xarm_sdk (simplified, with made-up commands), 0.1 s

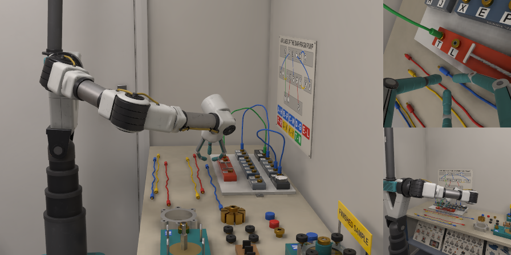R 568 -74 63, 1 65 -76, -8 -75 -65, 21, tips 0 -17 199, 15 8 200, -15 9 199. Base. Camera 350 -1933 583, 8 97 -21, 100 -8 0
arm.set_servo_cartesian([567.6, -73.7, 63.5, -139.2, 2.6, -4.2])
arm.set_gripper_position(104)
arm.move_thumb(0.0, -17.0, 199.5)
arm.move_index(14.9, 8.5, 199.7)
arm.move_middle(-14.9, 8.6, 199.4)
base.move(0.0, 0.0, 0.0)

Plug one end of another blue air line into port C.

arm.set_servo_cartesian([564.9, -70.9, 59.7, -137.7, 0.1, -1.1])
arm.set_gripper_position(106)
arm.move_thumb(0.0, -16.7, 199.6)
arm.move_index(14.9, 8.4, 199.8)
arm.move_middle(-15.1, 8.9, 199.5)
base.move(0.1, 0.0, 0.0)
